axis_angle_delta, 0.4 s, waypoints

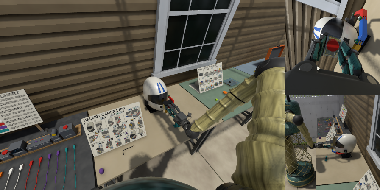R 667 -399 1035, 98 18 2, 2 -1 -100, 48. Base. Head -15 40. Camera 133 -23 1685, 74 -19 -64, -26 -97 0

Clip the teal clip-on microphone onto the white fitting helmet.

position: -2.2 -0.5 -0.4; rotation: 0.46 0.88 0.13 3.4
